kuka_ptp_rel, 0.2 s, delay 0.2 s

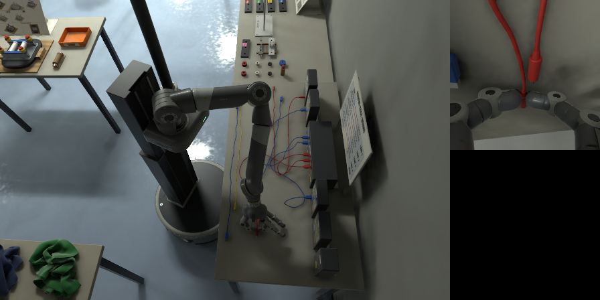R joints -40 89 -54 113 -47 -38 81, 559 -188 8, 26 -37 -89, 93 35 12, 4, tips 0 -16 158, 30 122 159, 0 11 161, -30 124 158. Torso joints 911. Base. Camera 731 -588 1507, -30 42 -86, 89 45 -8

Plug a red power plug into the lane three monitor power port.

PTP_REL {A1 -0.10, A2 -0.76, A3 -0.26, A4 0.58, A5 -0.52, A6 -0.05, A7 -0.07}
GRIP(0.0)
SET_thumb({thumb_x 0.0, thumb_y -2.0, thumb_z 1.4})
SET_index({index_x 0.0, index_y -4.8, index_z 3.6})
SET_middle({middle_x 0.0, middle_y 3.0, middle_z 1.9})
SET_ring({ring_x 0.0, ring_y -4.9, ring_z 3.7})
